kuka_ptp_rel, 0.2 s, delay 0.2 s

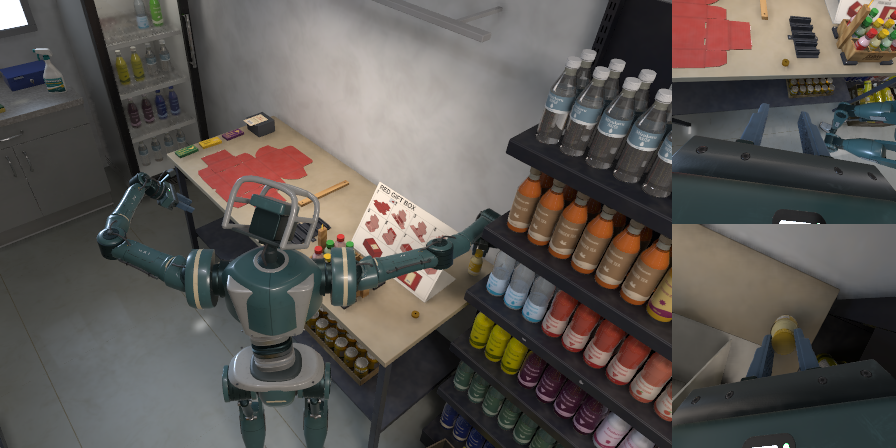R joints 107 78 -121 34 -71 75 -29, 366 -770 974, 19 -6 -98, -30 -95 0, 29. L joints 103 67 -100 75 -44 74 -68, 534 349 1086, 24 -67 -70, -94 -34 1, 42. Torso joints 411. Base. Camera -1032 -109 2331, 76 -5 -65, -5 -100 3

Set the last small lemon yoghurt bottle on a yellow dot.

R: PTP_REL {A1 4.48, A2 0.65, A3 1.76, A4 6.78, A5 -5.07, A6 3.84, A7 6.47}
R: GRIP(25.6)
